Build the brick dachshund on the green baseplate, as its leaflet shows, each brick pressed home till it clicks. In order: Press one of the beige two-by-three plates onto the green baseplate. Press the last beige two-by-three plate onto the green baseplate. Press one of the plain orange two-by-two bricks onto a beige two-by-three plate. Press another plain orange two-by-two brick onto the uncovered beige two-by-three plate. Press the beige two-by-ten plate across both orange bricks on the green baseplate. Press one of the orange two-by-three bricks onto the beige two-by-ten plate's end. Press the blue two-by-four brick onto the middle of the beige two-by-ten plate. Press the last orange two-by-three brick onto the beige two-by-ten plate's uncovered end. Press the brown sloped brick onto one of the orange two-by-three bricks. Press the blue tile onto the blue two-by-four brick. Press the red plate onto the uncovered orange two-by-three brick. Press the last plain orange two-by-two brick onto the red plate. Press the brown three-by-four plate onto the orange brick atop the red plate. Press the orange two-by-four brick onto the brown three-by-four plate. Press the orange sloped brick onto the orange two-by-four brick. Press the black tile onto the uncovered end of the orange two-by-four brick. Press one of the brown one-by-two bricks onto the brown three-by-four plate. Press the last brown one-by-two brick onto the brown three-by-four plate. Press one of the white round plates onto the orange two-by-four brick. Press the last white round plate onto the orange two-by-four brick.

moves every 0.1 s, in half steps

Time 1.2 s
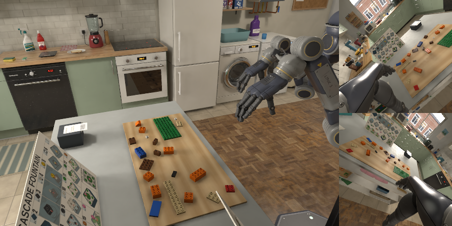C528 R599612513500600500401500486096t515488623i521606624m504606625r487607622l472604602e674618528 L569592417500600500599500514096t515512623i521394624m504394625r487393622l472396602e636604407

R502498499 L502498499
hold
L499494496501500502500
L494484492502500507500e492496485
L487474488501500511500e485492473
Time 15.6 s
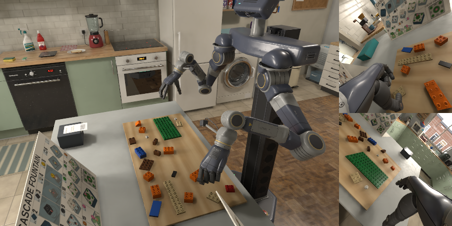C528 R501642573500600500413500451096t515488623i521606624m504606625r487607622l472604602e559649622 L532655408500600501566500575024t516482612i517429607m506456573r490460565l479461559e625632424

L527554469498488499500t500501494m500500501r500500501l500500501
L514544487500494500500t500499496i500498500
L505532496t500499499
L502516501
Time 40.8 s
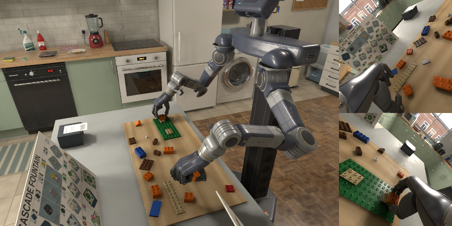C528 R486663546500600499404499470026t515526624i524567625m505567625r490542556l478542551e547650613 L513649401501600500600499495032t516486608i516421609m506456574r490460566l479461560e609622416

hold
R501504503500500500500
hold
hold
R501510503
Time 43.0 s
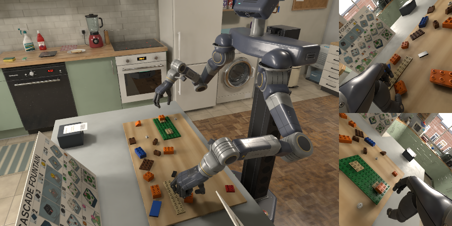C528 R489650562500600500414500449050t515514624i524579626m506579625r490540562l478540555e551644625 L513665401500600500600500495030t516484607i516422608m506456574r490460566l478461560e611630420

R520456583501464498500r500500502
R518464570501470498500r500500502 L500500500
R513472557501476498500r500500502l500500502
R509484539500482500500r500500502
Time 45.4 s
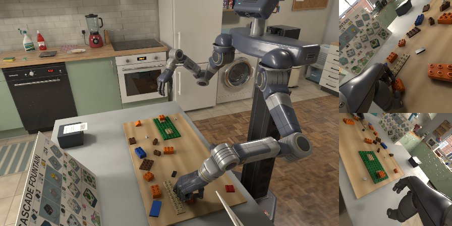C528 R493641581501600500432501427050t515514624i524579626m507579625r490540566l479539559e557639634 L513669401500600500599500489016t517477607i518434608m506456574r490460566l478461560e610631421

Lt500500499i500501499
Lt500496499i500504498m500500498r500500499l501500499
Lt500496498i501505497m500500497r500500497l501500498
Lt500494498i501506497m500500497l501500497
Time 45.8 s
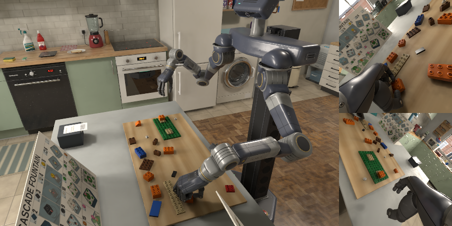C528 R493641581501600500432501427050t515514624i524579626m507579625r490540566l479539559e557639634 L513669401500600500599500489016t517476607i517434608m506456573r490460565l479461559e610631421

Lt500494498i501508497m500500497r500500497
L502496501m500500497r500500497l500500498
L502490501t500493497i501510496m500500497l500500498
L502482501
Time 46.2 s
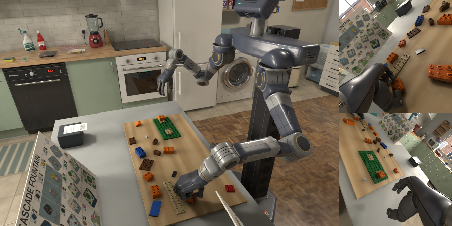C528 R493641581501600500432501427050t515514624i524579626m507579625r490540566l479539559e557639634 L513668401500600500599500489016t517475607i517434608m506456569r490460561l479461556e610631421

L502480501t500492496i502510495m500500497r500499498l500499498
L502486501
Lt500491496i502512495m500500497r499499498l500499498
hold
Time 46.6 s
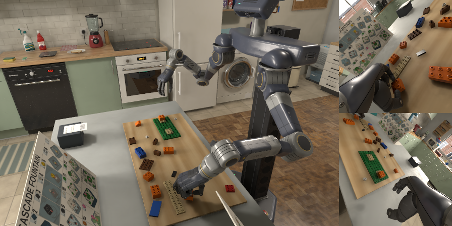C528 R493641581501600500432501427050t515514624i524579626m507579625r490540566l479539559e557639634 L513666401500600500599500489016t517475607i517434608m506456565r490459559l479459553e610630420

Lt500489495i502513494m500499498r500499498l500499498
L500498504
L498494521500498500500
L496490543500496500500i503514493m500500499r500499498
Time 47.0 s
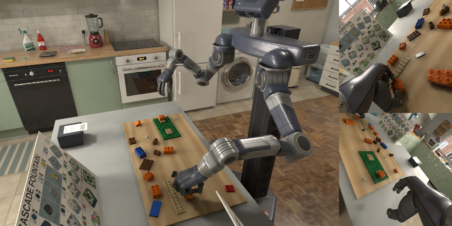C528 R493641581501600500432501427050t515514624i524579626m507579625r490540566l479539559e557639634 L513665404500600500600500490016t517475607i517434608m506455564r490458557l478459552e610630421

L492490568500494500500e503508506
L487490590500490500500e501510507
L485492607501488498500
R502500501 L485492616501488498500
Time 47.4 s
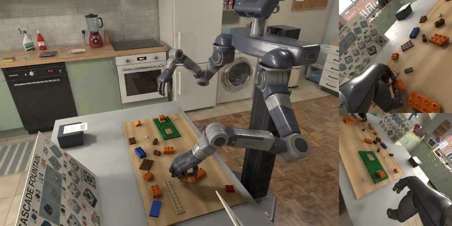C528 R493641581501600500432501427050t515514624i524579626m507579625r490540566l479539559e557639634 L510663424501600500600499498016t517475607i518434608m506455563r490457556l478459551e610633423

L485492621502488501500
L483490620502486501500e463516515
L483492620503486499500e451510513
L485492621503488499500e440510516
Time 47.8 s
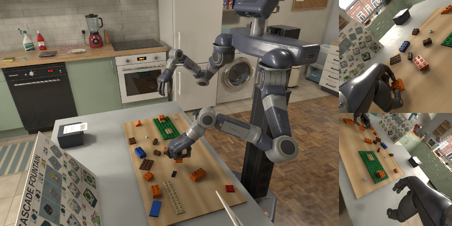C528 R493641581501600500432501427050t515514624i524579626m507579625r490540566l479539559e557639634 L506662450501600501600499508016t517475607i518434608m506455563r490457556l478459551e603637426

L485492621500488500500e430510522
L483492620500486500500e419506525
L483492620503486499500e411502533
L483492620503488499500e407498540
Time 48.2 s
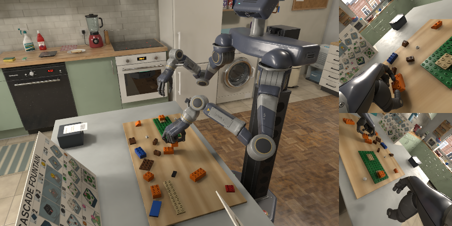C528 R493641581501600500432501427050t515514624i524579626m507579625r490540566l479539559e557640634 L502660477501600502598499517016t517475607i518434608m506455563r490457556l478459551e586638432

L483490620502488501500e404494549
L486492619502486501500e406490559
L486494614502488501500e411486567
L486496605502490501500e424486569
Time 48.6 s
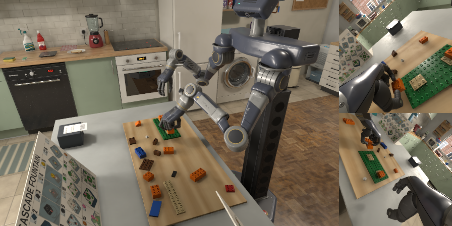C528 R493641581501600500432501427050t515514624i524579626m507579625r490540566l479539559e557639634 L498659499500600503597499526016t517475607i518434608m506455563r490457556l478459551e565636444

L491506588500490500500e443490563
L494514564500492500500
L497520537
R504498497 L500522513
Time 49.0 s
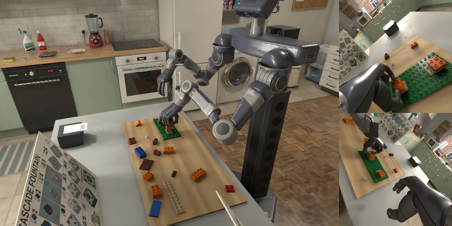C528 R493641581501600500432501427050t515514624i524579626m507579625r490540566l479539559e557640634 L496662514501600503595499531016t517475607i518434608m506455563r490457556l478459551e556635455

L504514502502500501500
hold
hold
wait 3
L502498496
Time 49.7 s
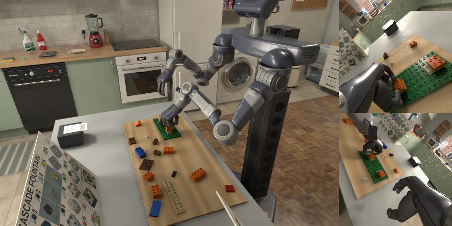C528 R493641581501600500432501427050t515514624i524579626m507579625r490540566l479539559e557640634 L496663515500600503595499531016t517475607i518434608m506455563r490457556l478459551e557636455

hold
L502498496
hold
hold
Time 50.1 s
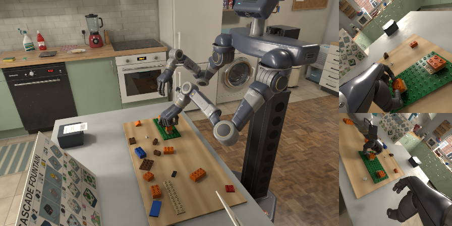C528 R493641581501600500432501427050t515514624i524579626m507579625r490540566l479539559e557640634 L496663514500600503595499531016t517475607i518434608m506455563r490457556l478459551e557636455

L503504499499496502500
L500508500500492504500
L501510498
L502508496
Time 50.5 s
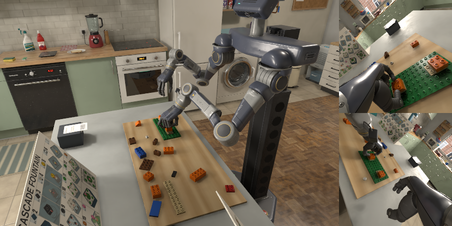C528 R493641581501600500432501427050t515514624i524579626m507579625r490540566l479539559e557640634 L496665514498600503594501534016t517475607i518434608m506455563r490457556l478459551e558637456

L500504496
hold
hold
hold
L501510498
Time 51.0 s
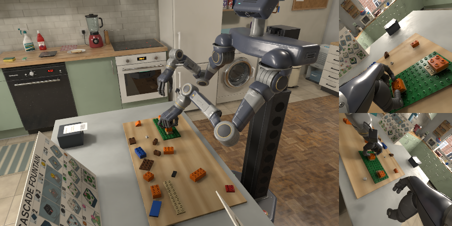C528 R493641581501600500432501427050t515514624i524579626m507579625r490540566l479539559e557640634 L495665514498600503594501534016t517475607i518434608m506455563r490457556l478459551e558637455

L502514496
L504516497
L503518499
hold
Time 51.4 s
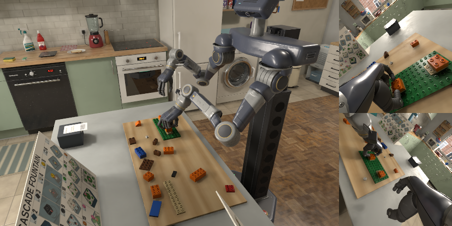C528 R494641581500600500432501427050t515514624i524579626m507579625r490540566l479539559e557639634 L495666514497600503594501534016t517475606i518433608m506455563r490457556l478459551e559638456

Lt501488496l500500499
Li502514494
hold
Lt501491497i501510496
L501508498t500497499i500504499
L501504498t500501500i500499500
L501500498t500503500i500498500
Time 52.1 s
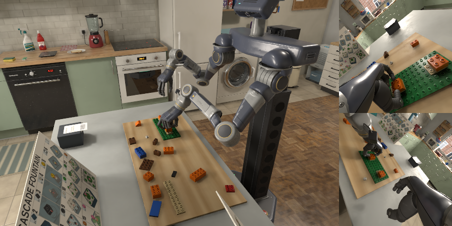C528 R493641581501600500432501427050t515514624i524579626m507579625r490540566l479539559e557640634 L495666514498600503594501534016t517475606i519433608m506455563r490457556l478459551e559638456

L504496497t499504500i499496500
L504480488t499505500i499495500
L503466477t498507501i498490500m500501505r500501504l501502502e496484482
L504472448t499505501m500502507l501502505e512490464
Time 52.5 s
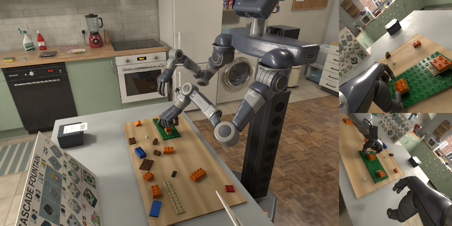C528 R493641581501600500432501427050t515514624i524579626m507579625r490540566l479539559e557639634 L495662512498600503594501534025t516481607i518427608m506456564r490458556l478459551e558636454

L507486418498500499500m500502507r500502507l500501504e536502449
L506496393m500500506r500501504l500501506e556508439
L506500384i499500500m500499504r499500504e568508439
L508502380500502500500r500500502l501500504e573506443
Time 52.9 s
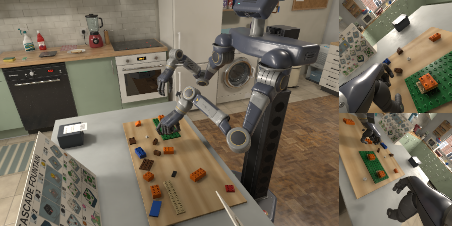C528 R493641581501600500432501427050t515514624i524579626m507579625r490540566l479539559e557639634 L496661490499600502594500534030t516484607i516421608m506457573r490459563l478461558e570637441

L506502379498502499500r500500502e572504449
L506504381m500500501r500500502e567502458
L506504381498502499500r500500502e564498463
L506502379e560494468
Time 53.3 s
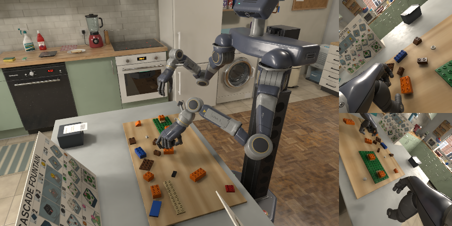C528 R493641581501600500432501427050t515514624i524579626m507579625r490540566l479539559e557640634 L497662464499600502594500533030t516484607i516422608m506456574r490459566l479461560e585638432

L506502379e552490473
L506502381498500499500e544488476
L507502382e537486476
L507504382498502499500e532484478
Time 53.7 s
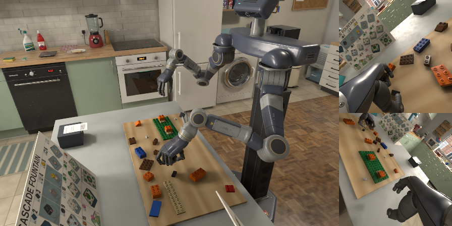C528 R493641581501600500432501427050t515514624i524579626m507579625r490540566l479539559e557640634 L498663438500600501595499532030t516484607i516422608m506456574r490459566l479461560e595635426

L506502381e525482482
L506502388e517480484
L507502395e510480485
L505506412498500499500e504484488
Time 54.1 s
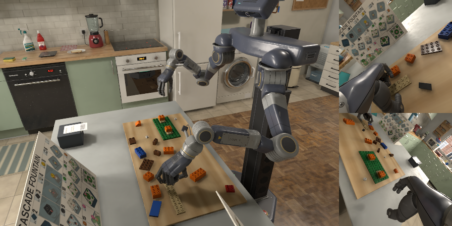C528 R493641581501600500432501427050t515514624i524579626m507579625r490540566l479539559e557639634 L499663413501600501595499531030t516484607i516422608m506456574r490459566l479461560e600631422

L504510432e500490491
L502518465e501500498
L503520490
L502514501
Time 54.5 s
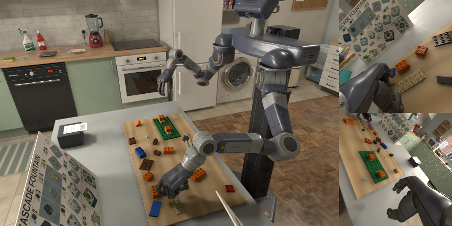C528 R493641581501600500432501427050t515514624i524579626m507579625r490540566l479539559e557640634 L499667404501600500595499531030t516484607i516422608m506456574r490459566l479461560e600631421

hold
hold
hold
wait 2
L503498504
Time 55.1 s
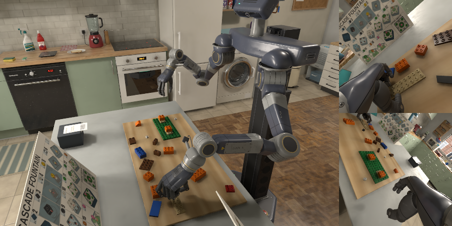C528 R493641581501600500432501427050t515514624i524579626m507579625r490540566l479539559e557640634 L499668404501600500595499532030t516484607i516422608m506456574r490459566l479461560e600631422

hold
hold
hold
L501504503499502502500t501496499i501505500
L502510505501502503500
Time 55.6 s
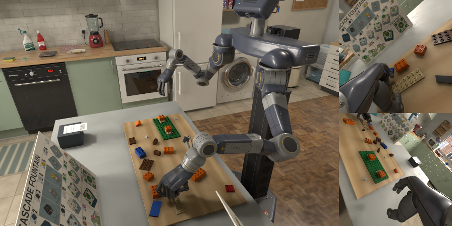C528 R493641581501600500432501427050t515514624i524579626m507579625r490540566l479539559e557640634 L499668404500600500595500531027t516482607i516424608m506456574r490459566l479461560e600631422

L502514505t501496499i501505500
L503516504t500496500i500505500
L502514501i500505500
L502510501i500505500
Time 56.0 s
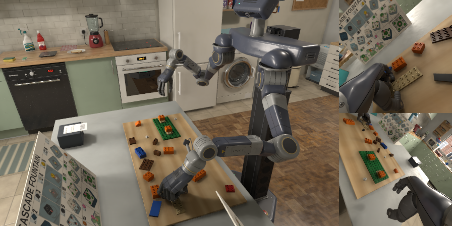C528 R493641581501600500432501427050t515514624i524579626m507579625r490540566l479539559e557640634 L500672404500600500595500531020t516478607i517430608m506456574r490459566l479461560e601633423

Lt501498500i501505500
Lt501497500i501505500
Lt501496500i501505500
Lt500500499i500501500
L502500501t500497498i501504498m500500499r500500499l500500499
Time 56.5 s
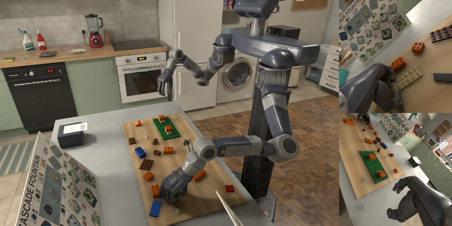C528 R493641581501600500432501427050t515514624i524579626m507579625r490540566l479539559e557640634 L500672405500600500595500531016t517476607i518434608m506456574r490459566l479461560e601633423

Lt500492497i501508496m500500497r500500497l500500497
Lt501489497i502511495
Lt500490496m500500497r500500497
L500496500t501489495i502513494m500500497r500500497l501499498
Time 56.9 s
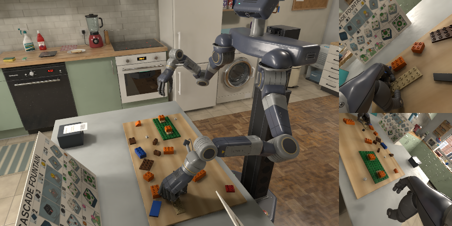C528 R493641581501600500432501427050t515514624i524579626m507579625r490540566l479539559e557640634 L500672405500600500595500531015t517476607i518434608m506456572r490459563l479461557e601633423

L500490500m500500497l501499498
L503482499m500500497r500500497l501499498
L502480501m500500497r500500497l500500498
L502486501
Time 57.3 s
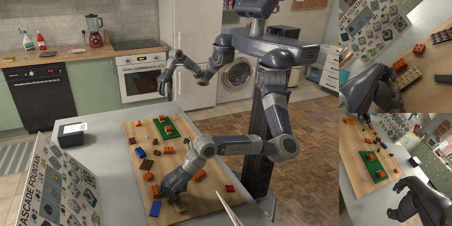C528 R493641581501600500432501427050t515514624i524579626m507579625r490540566l479539559e557640634 L499670404500600500595500531015t518475607i517434608m506456568r490459560l479460555e601632423

Lm500500497r500499497l500500498
hold
hold
L501486516t499489495m500499498r499499499l500499499
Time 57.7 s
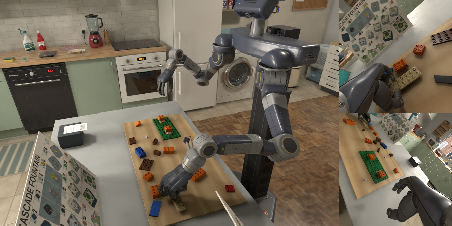C528 R493641581501600500432501427050t515514624i524579626m507579625r490540566l479539559e557640634 L499669405500600500595500531015t518475607i517434608m506456564r491458557l479460552e601632423

L499474536
L497476562e496500500
L496484586500502500500e491504504
L495490605e485512512
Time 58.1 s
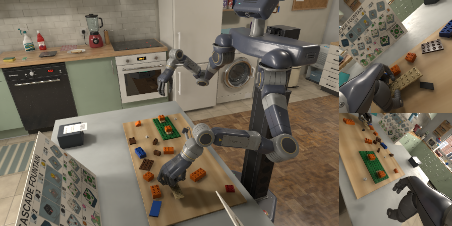C528 R493641581501600500432501427050t515514624i524579626m507579625r490540566l479539559e557640634 L499665414500600500595500531016t517475607i517434608m506455563r490458557l478459552e600633423

L494492616e476514517
L492494620503502499500e468514517
L493494618e461512518
L494494619e453510521
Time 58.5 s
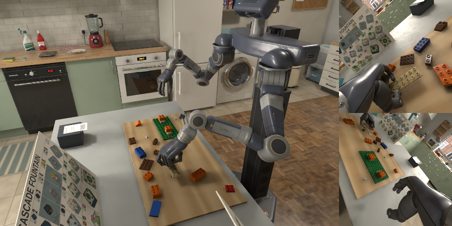C528 R493641581501600500432501427050t515514624i524579626m507579625r490540566l479539559e557640634 L497663443500600501596500529016t517475607i517434608m506455563r490458557l478459552e593636427

L493492618e448506522
L493492618501502498500e441502526
L494494619e437500530
L494494619502502501500e432498535
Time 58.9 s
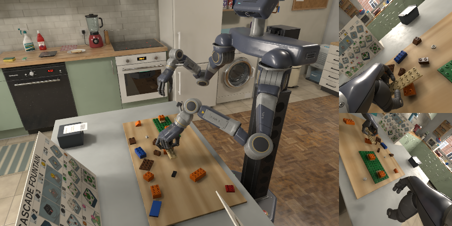C528 R493641581501600500432501427050t515514624i524579626m507579625r490540566l479539559e557639634 L495662469501600501596499529016t517475607i517434608m506455563r490458557l478459552e581637433

L493494618e430496540
L494492616e428492548
L494492616503502499500e426488556
L493492618e427486561
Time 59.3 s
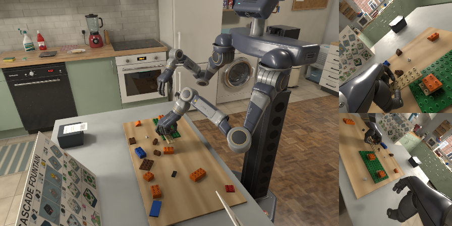C528 R493641581501600500432501427050t515514624i524579626m507579625r490540566l479539559e557640634 L493660495501600502596499528016t517475607i517434608m506455563r490458557l478459552e565635443

L494492616e432482570
L495494610e440482572
L496494604e447482572
L498496587502502501500e460484563
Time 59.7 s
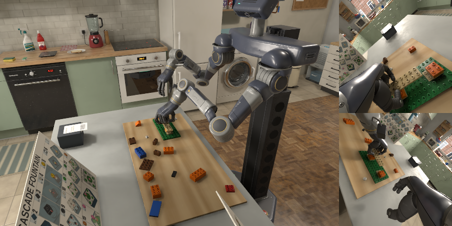C528 R493641581501600500432501427050t515514624i524579626m507579625r490540566l479539559e557640634 L491659519501600503596498527016t517475607i517434608m506455563r490458557l478459552e552631458

L497500566
L499508540
L501514519
L502510505
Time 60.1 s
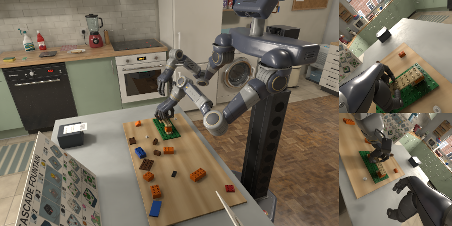C528 R493641581501600500432501427050t515514624i524579626m507579625r490540566l479539559e557639634 L491660530501600503596498527016t517475607i517434608m506455563r490458557l478459552e548630466

hold
hold
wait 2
L504498497
L505498496
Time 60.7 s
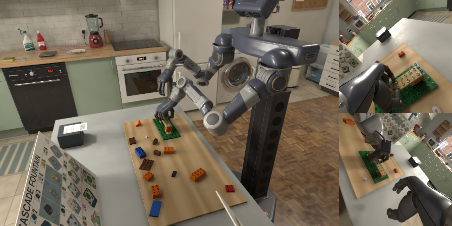C528 R493641581501600500432501427050t515514624i524579626m507579625r490540566l479539559e557639634 L490661530501600503596499526016t517475607i517434608m506455563r490458557l478459552e548630466

hold
hold
hold
L500504500500496500500
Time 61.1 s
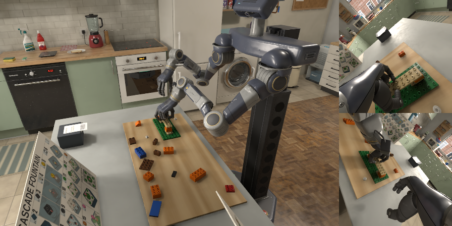C528 R493641581501600500432501427050t515514624i524579626m507579625r490540566l479539559e557639634 L491661530501600503596499527016t517475607i517434608m506455563r490458557l478459552e549631466

L497508501501494498500
L498508499
L499508497
L502506496
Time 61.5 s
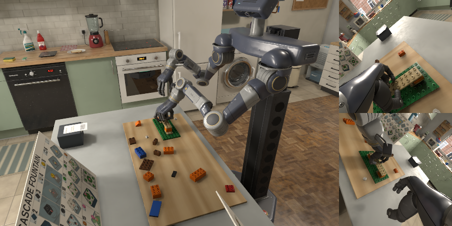C528 R493641581501600500432501427050t515514624i524579626m507579625r490540566l479539559e557639634 L490663530501600504596498529016t517475607i517434608m506455563r490458557l478459552e549631467

hold
hold
L504514497t500487494i503515493r500499499l500500499
L504522497t501481491i504519489
L504528497t500481491i503520489
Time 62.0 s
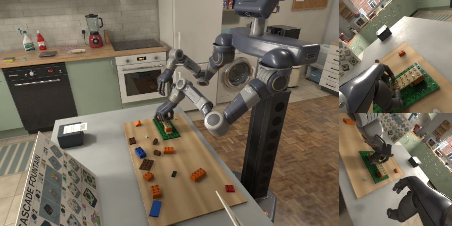C528 R494641581500600500432501427050t515514624i524579626m507579625r490540566l479539559e557639634 L490664530500600504596498529016t518475607i519434608m506455563r490457556l478459551e549631467

L503532499i502520490
Lt500480492
hold
hold
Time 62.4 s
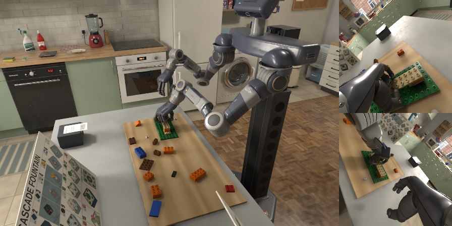C528 R494641581501600500432501427050t515514624i524579626m507579625r490540566l479539559e557640634 L490666530501600504596498529015t516474605i519433608m506455563r490457556l478459551e550632467

hold
Rt500498500i500503500m500503500 L505506494t502486495i502514495
L505502496t500495499i500505499
L505500496t500501500i500501500
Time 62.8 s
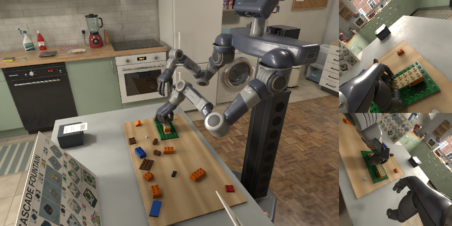C528 R493641581501600500432501427054t515513624i524581626m507581625r490540566l479539559e557639634 L490666530501600504596498529015t516474606i518434607m506455563r490457556l478459551e550632467

R502498496 L503498495t499503500i500499500
R502498479500496500500 L502484488t499504500i500498500
R504498457500490500500 L500468478t499504500i500497500e495486484
R504502432500486500500 L499464450t499510503i498489502m500501505r500502504l500500503e503488463
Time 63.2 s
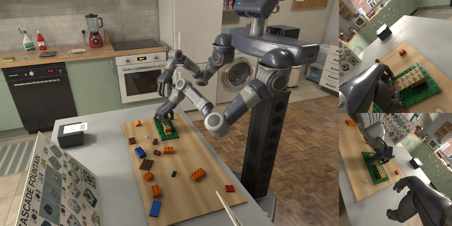C528 R493641578501600500434501425055t515512624i524582626m507582625r490540566l479539559e555639633 L490664528501600504596498529019t515478606i518432607m506455563r490457556l478459551e549631465

R505508412500484500500 L499474420t500507502m500502507r500501504l500501503e518498444
R505514395500480500500 L496482399499500502500m500502508r500502507l501502506e532506433
R505516386499478502500 L497486388m500500506l501501504e541506429
R504516385499476502500 L497486385498502499500m500499504r500500504l500500503
